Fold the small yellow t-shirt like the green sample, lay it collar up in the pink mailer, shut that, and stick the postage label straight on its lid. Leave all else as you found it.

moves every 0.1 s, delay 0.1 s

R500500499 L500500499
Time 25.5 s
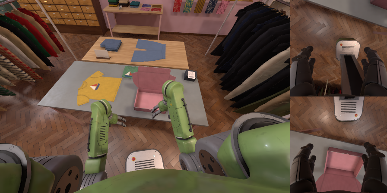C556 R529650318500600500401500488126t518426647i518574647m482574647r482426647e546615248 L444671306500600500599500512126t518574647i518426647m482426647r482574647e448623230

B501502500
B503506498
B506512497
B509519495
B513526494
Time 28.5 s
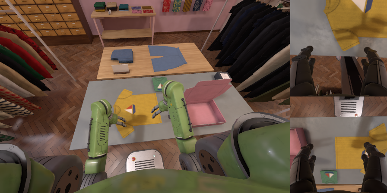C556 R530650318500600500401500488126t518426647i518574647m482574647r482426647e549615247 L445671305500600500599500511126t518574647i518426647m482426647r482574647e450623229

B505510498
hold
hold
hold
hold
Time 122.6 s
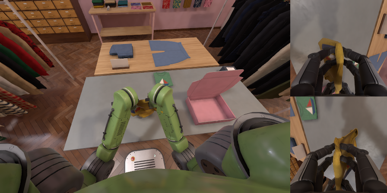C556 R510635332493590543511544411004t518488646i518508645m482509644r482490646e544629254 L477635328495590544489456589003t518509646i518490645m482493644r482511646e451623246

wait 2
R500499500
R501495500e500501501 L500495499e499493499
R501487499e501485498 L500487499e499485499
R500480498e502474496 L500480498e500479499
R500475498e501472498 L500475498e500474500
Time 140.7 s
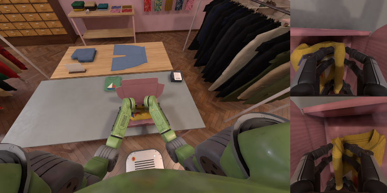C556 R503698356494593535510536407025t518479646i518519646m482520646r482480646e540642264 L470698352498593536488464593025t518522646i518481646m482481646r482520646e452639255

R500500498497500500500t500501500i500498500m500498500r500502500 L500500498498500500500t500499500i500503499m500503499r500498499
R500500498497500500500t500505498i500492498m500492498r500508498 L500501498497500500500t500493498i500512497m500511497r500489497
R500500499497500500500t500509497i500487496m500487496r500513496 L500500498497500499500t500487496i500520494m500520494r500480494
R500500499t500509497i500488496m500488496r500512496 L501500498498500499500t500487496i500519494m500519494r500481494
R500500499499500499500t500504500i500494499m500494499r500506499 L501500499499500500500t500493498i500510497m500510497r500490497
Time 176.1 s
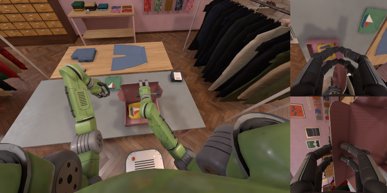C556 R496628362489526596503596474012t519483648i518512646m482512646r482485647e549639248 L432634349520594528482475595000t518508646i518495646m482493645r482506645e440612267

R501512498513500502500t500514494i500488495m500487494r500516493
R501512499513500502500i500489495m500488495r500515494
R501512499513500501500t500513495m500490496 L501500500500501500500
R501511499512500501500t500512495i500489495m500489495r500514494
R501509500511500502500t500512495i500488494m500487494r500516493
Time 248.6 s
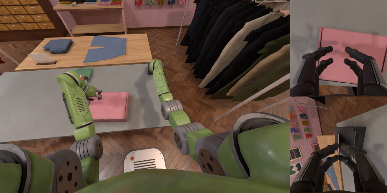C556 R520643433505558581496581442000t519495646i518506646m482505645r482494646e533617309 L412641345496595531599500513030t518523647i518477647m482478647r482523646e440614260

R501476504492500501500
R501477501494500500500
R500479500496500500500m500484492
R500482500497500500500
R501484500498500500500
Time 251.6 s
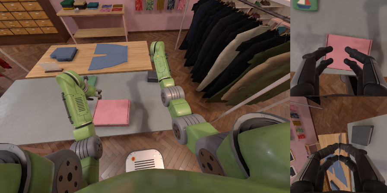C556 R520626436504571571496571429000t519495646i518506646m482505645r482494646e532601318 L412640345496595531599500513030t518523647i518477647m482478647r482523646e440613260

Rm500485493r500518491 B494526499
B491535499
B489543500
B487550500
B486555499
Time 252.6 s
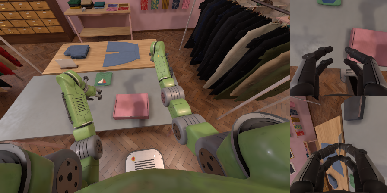C556 R521626436504571570496571429000t519495646i518506646m482506645r482495646e532601318 L413640345496595531599500513030t518523647i518477647m482478647r482523646e440613260

B488546499
B490539500
R505500500500500501500 B493530500
B495520500
B498510500
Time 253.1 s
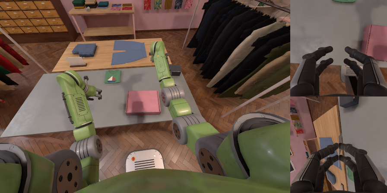C556 R521626436505571571496571429000t519495646i518506646m482506645r482495646e533601318 L413640345496595531599500513030t518523647i518477647m482478647r482523646e440613260

hold
hold
hold
R499498497
hold
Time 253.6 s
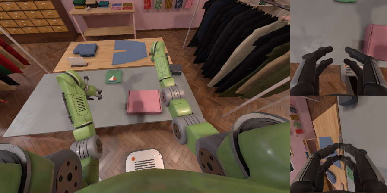C556 R521627436504571570495571429000t519495646i518506646m482506645r482495646e532601318 L412640345496595531599500513030t518523647i518477647m482478647r482523646e439613260

hold
hold
hold
hold
R501500498 L502499500
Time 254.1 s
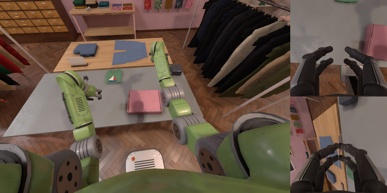C556 R521626436504571571496571429000t519495646i518506646m482506645r482495646e533601318 L413640345496595531599500513030t518523647i518477647m482478647r482523646e440613260

R499502491 L506501502
R496506483 L511504505499501499500
R493510476501499500500 L516506508498501499500
R491512472 L520508510498501499500
R491514469501499500500 L523509512498501498500
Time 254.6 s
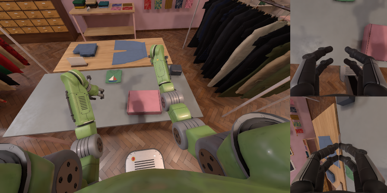C556 R519629430504570571496571430000t519495646i518506646m482506645r482495646e532607313 L417642348497596529599500512030t518523647i518477647m482478647r482523646e440613262

R491515468501498500500 L524509513498502498500
R491516466 L525510514498502498500
R491516466501499500500 L525509514498501498500
R490516466501499500500e500511484 L525509513498501498500e504505517
R490516466e502517471 L524510513498502498500e504505517
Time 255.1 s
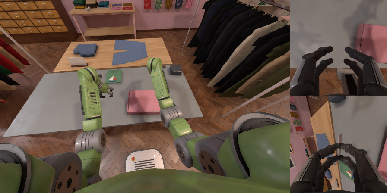C556 R514636414502569572498572431000t519495646i518506646m482506645r482495646e532621297 L429647355500597525599497510030t518523647i518477647m482478647r482523646e442614269

R490516466501499500500e503518470 L524510514498502498500e505501517
R490516465501498500500e502508484 L525510514497501498500e506500517
R490515466 L525509514498501499500
R490517466501499500500e505517471 L525510513498502499500e504500508
R490516466501498500500 L525510513498502498500
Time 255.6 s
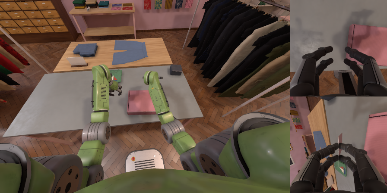C556 R507646394500568573499573432000t519495646i518506646m482506645r482495646e534629280 L443654363504598519600495507030t518523647i518477647m482478647r482523646e445615278

R490515466501498500500 L524509514498501498500
R490515466501499500500 L524509514498501498500
R490516467501499500500 L524509513498502498500
R491515469 L523508512498502498500
R492513471501499500500 L521508511498501498500
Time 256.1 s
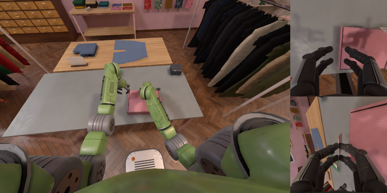C556 R501654376499566575501575434000t519495646i518506646m482506645r482495646e538635264 L457659371508599514600492505030t518523647i518477647m482478647r482523646e449612287

R493511476 L517507509
R495508482500499500500 L513505507500501499500
R497504489 L507502503
R499501496
L500499499500500500500
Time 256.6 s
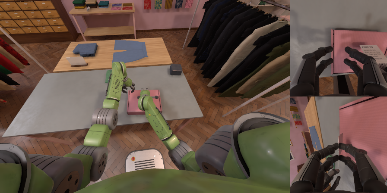C556 R498659365498566575502575434000t519495646i518506646m482506645r482495646e542637256 L465662376510599511599490503030t518523647i518477647m482478647r482523646e452610293

hold
hold
hold
hold
R500502499 L505499499
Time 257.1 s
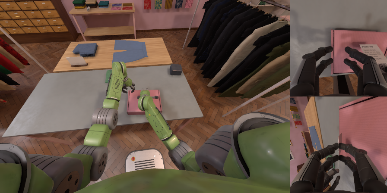C556 R498659365498566575502575434000t519495646i518506646m482506645r482495646e542637256 L465662376510599511599490503030t518523647i518477647m482478647r482523646e452610293

R499506499 L511499499499500499500
R499508499 L517500499498500498500
R499509499 L520500498
R499510499 L522500498498500499500
R499511498 L523500499498501498500
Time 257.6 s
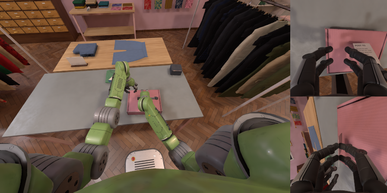C556 R498663365498566575502575434000t519495646i518506646m482506645r482495646e542638256 L472662376511599509599488503030t518523647i518477647m482478647r482523646e455609294

R499511496 L522500499498501498500
R499510495 L521501498498500498500
R500509493 L520501498498500498500
R501509491 L520502498498500498500
R500509491 L519502498498501498500
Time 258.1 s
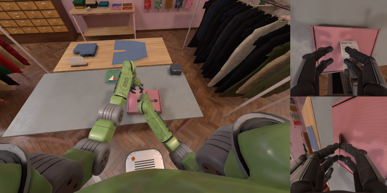C556 R497669363498566575502575434000t519495646i518506646m482506645r482495646e543639254 L484663375514599504599485503030t518523647i518477647m482478647r482523646e459608297

R500509492499500500500 L517502498498501498500
R500510493498500500500 L516503498498500498500
R500510493 L516505499
R500510493499500500500 L515510498500500499500
R500510494499500500500 L514514498
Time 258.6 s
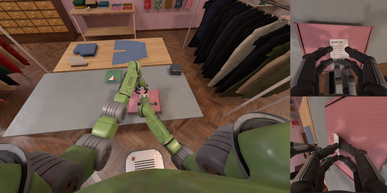C556 R497674360498567574502574433000t519495646i518506646m482506645r482495646e545639251 L493665375517599500598483503030t518523647i518477647m482478647r482523646e463606300

R500510496498500500500 L512516498
R500509497 L510516498501500499500
R500508497499500500500 L508514498
R499506497499500500500 L506511498500500499500
hold
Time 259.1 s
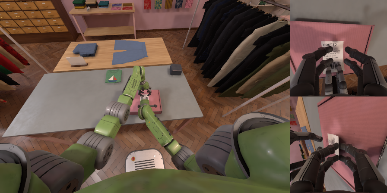C556 R497680358498569572502572431000t519495646i518506646m482506645r482495646e545640251 L500674374518598501598482503030t518523647i518477647m482478647r482523646e466609300

R500500499 L500501499
hold
hold
hold
hold
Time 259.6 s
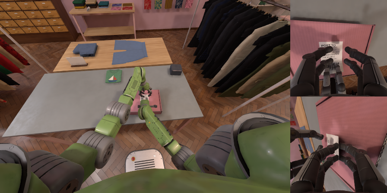C556 R497681358498569572502572431000t519495646i518506646m482506645r482495646e545640251 L501676374519598500598481503030t518523647i518477647m482478647r482523646e466609300

R499499499
L499499499
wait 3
L500501499
L502503499
L503505500
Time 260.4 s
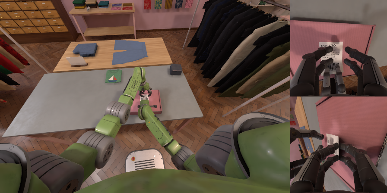C556 R497681358498569572502572431000t519495646i518506646m482506645r482495646e545640251 L501676374519598500598481503030t518523647i518477647m482478647r482523646e466609300

L503507500
L502508499
L502507500
L501508499
L500507499
